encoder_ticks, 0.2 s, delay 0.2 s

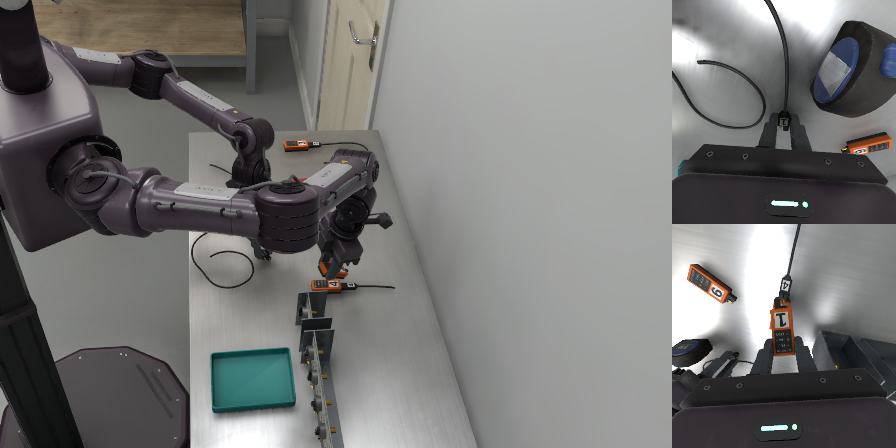R joints 112 54 -130 91 -70 21 -42, 474 -336 96, -13 12 -98, -25 -96 -8, 29. L joints 70 -4 -88 71 -71 -15 67, 423 -170 25, -1 -27 -96, 100 -4 0, 17. Torso joints 772. Base. Camera -180 -1011 1182, 49 50 -71, 78 -62 10
3317,2667,571,3085,1252,2292,1575,29,2840,2006,1047,2861,1244,1878,2814,17,772,0,0,2048

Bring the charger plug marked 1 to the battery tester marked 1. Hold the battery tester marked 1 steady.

3317,2713,589,3138,1267,2273,1395,0,2841,2006,1048,2862,1242,1879,2815,0,770,0,0,2048
